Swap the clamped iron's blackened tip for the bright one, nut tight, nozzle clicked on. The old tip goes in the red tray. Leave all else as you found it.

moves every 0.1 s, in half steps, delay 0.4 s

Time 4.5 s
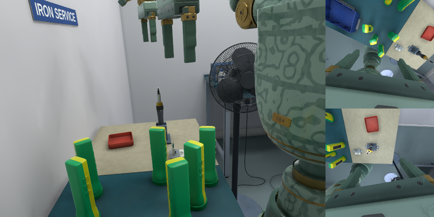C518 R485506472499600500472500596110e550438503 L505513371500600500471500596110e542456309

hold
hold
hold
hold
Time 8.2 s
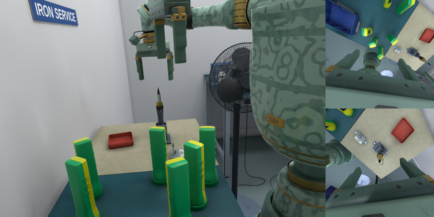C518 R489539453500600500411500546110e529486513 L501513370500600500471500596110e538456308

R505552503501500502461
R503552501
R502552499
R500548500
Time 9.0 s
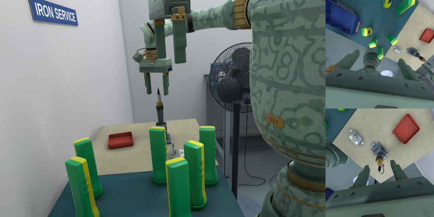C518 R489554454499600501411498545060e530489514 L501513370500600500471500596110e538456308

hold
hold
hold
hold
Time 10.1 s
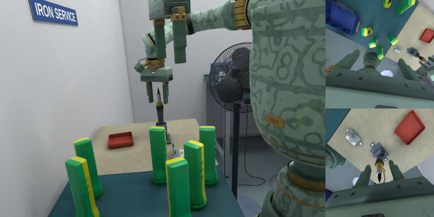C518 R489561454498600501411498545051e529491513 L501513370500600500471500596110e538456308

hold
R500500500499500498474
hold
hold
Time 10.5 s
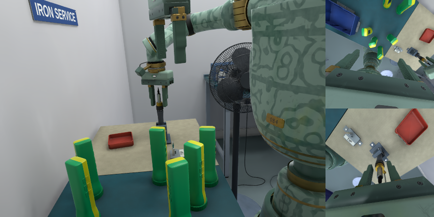C518 R490564454499600501411498545040e529492513 L501513370500600500471500596110e538456308

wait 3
R500498500501500502510
R500498500501500502508
hold
hold
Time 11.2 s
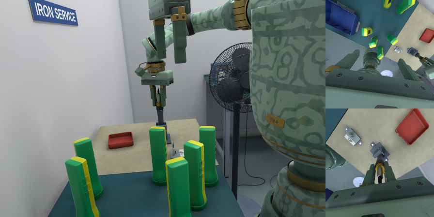C518 R490564454499600500411499545026e529492513 L501513370500600500471500596110e538456308

hold
hold
R503496501
R503494503
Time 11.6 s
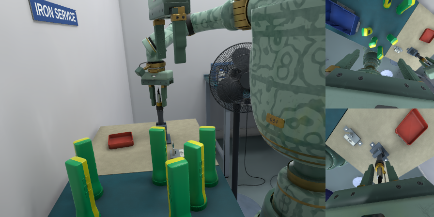C518 R490564454499600501411499545034e529492513 L501513370500600500471500596110e538456308

hold
hold
R500498500500500500480
hold
hold
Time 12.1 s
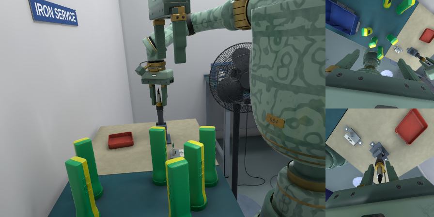C518 R490564454499600501411499545034e529492513 L501513370500600500471500596110e538456308

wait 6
R500496500
hold
hold
R500490500
R500484500
hold
hold
hold
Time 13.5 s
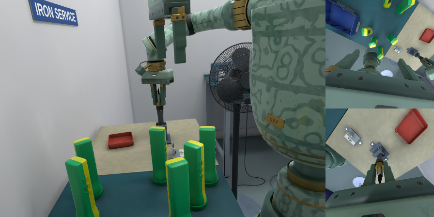C518 R490563455499600501411499545022e529492513 L501513370500600500471500596110e538456308

hold
R500484500502500508500
R500482500505500509500
R500484500499500496500
R500482500493500485500
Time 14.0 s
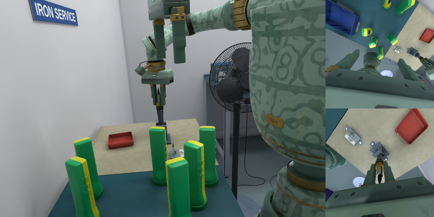C518 R490563455499600500411499545022e529492513 L500513370500600500471500596110e538456308

R500484500499500498500
R500484500507500515500
R500484500502500506500
R502484499494500487500
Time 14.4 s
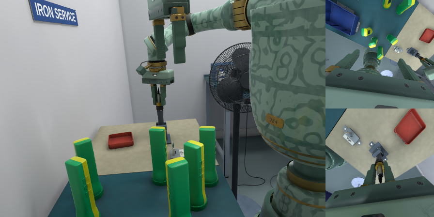C518 R490563455497600502411496545022e529492513 L500513370500600500471500596110e538456308

R500484500499500498500
R500484500507500515500
R500484500501500504500
R502484499492500488500
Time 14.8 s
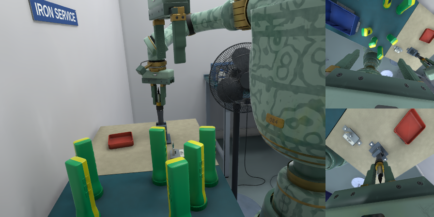C518 R490563455498600501411498545022e530492514 L501513370500600500471500596110e538456308

R502484499496500493500
R500484500502500506500
R500484500504500507500
hold
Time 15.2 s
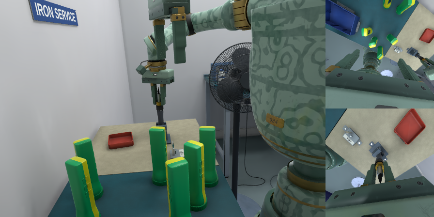C518 R490563455498600501410498545022e530492513 L501513370500600500471500596110e538456308

R500484500501500502500
hold
hold
R500484500504500507500
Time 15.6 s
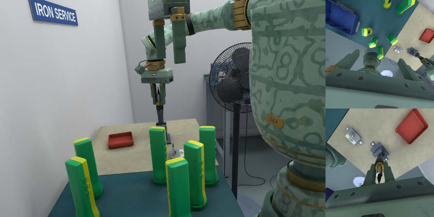C518 R490563455500600500410500545022e530492514 L501513370500600500471500596110e538456308

R500482500506500511500
R500482500499500498500
R502482499491500486500
R502484499497500499500
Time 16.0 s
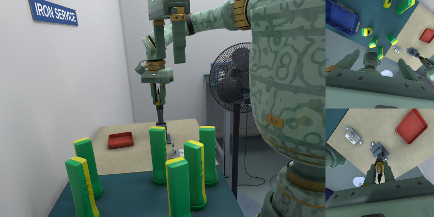C518 R490563455499600500410499545022e530492514 L500513370500600500471500596110e538456308

R500494500506500513500
R500500500503500501500
R502500499493502485500
R502498499495502491500
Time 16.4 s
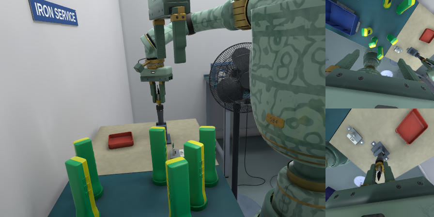C518 R490561455501600499410502544022e530492514 L501513370500600500471500596110e538456308

R502498499502500506500
hold
hold
hold
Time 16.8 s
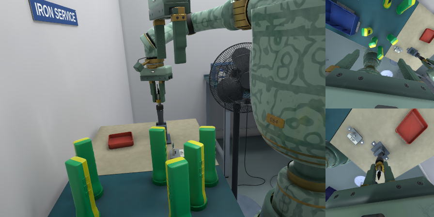C518 R490560455503600498411503545022e530491514 L501513370500600500471500596110e538456308

hold
hold
hold
hold
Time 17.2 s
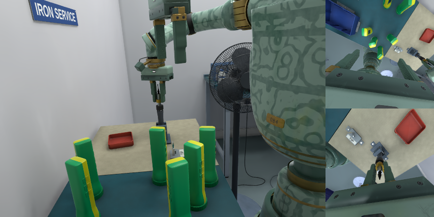C518 R490560454499600500411499545022e530492514 L501513370500600500471500596110e538456308

hold
R502478499
R502458499501500502500
R502446499
R502440499
R502444499
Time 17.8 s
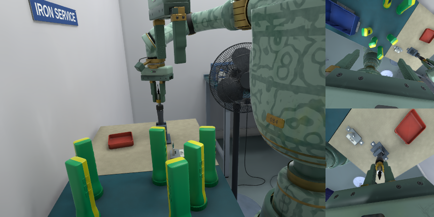C518 R490560454499600500411500545022e530492514 L501513370500600500471500596110e538456308

R500456500e497484499
R500476500
R500490500
hold
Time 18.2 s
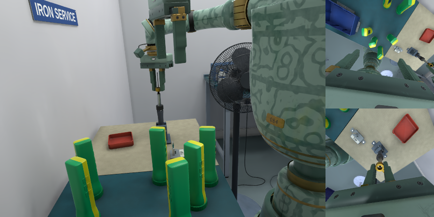C518 R490548454498600500411499545022e531489515 L501513370500600500471500596110e538456308

hold
hold
hold
R513498488502506499500
R528498474502514499500
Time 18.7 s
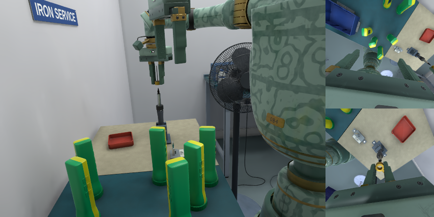C518 R490543454499600500411499545022e531487515 L501513370500600500471500596110e538456308

R543510457500528500500
R555526443497540499500
R557542442499540498500
R551556448500536500500
R542572460498532501500
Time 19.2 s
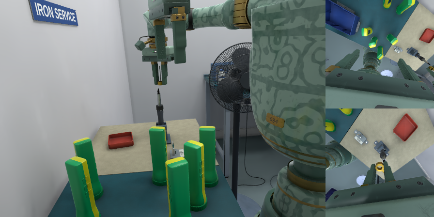C518 R494543451498600501415498552022e530487514 L501513370500600500471500596110e538456308

R532584469497534499500
R522590478498540501500e473530475
R516592484500546500500e478536478
R510592491500548500500e485544480
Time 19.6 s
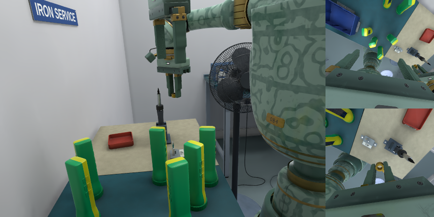C518 R504552440499600501431498572022e523489509 L501513370500600500471500596110e538456308

R506594494498544501500e490544480
R503590497499538503500
R500582500499530503500
R501564502500518500500
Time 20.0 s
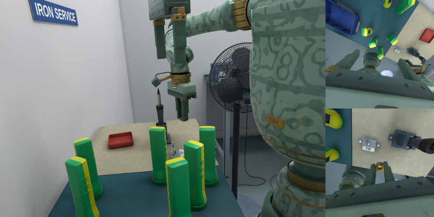C518 R510572434499600501455499589022e517497503 L501513370500600500471500596110e538456308

R501546502500506500500
R500532500
R500520500
R500508500
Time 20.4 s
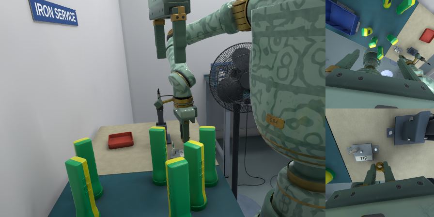C518 R511594433499600501484499599022e515506498 L501513370500600500471500596110e538456308

hold
hold
hold
R501500502500500500520
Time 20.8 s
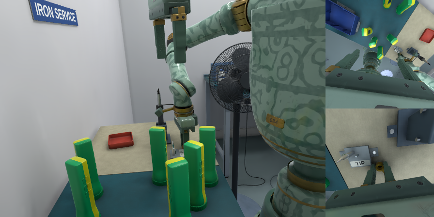C518 R511600433499600501485499599022e514510497 L501513370500600500471500596110e538456308

hold
R500498500
R499498498
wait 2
R500474500
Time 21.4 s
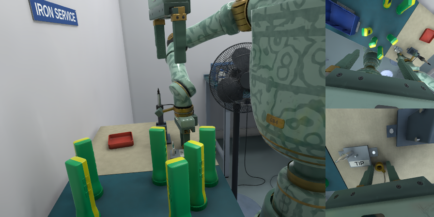C518 R511600434499600501485499599036e515510497 L501513370500600500471500596110e538456308

R500446500
R500422500
R500410500500506500500
R492404509500534500500
R485404517500562500500
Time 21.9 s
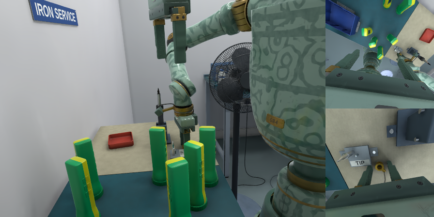C518 R511598433499600501485499599042e515509497 L501513370500600500471500596110e538456308

R477414526500578500500
R468426533501584497500
R461432542501586497500
R454434546500586500500
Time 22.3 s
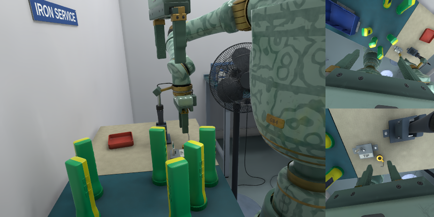C518 R510579434498600500496500600042e517501502 L501513370500600500471500596110e538456308

R454438546500586500500
R458444545500584500500
R460452540500572500500
R467464534502554499500
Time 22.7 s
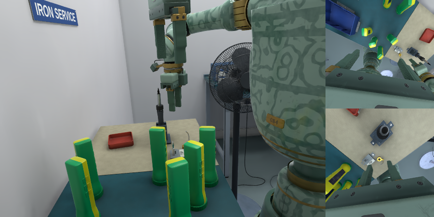C518 R503562441499600500554500584042e523492509 L501513370500600500471500596110e538456308

R478490522502532499500
R489520512500512500500
R495548506501502502500
R499564503501500502500e492506494
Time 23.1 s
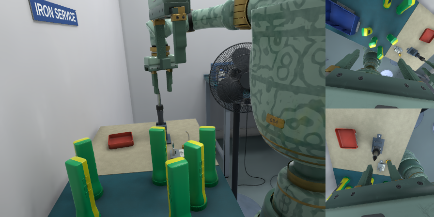C518 R494549451499600500593501537042e530488514 L501513370500600500471500596110e538456308

R502564499
R502554499
R502542499
R502528499
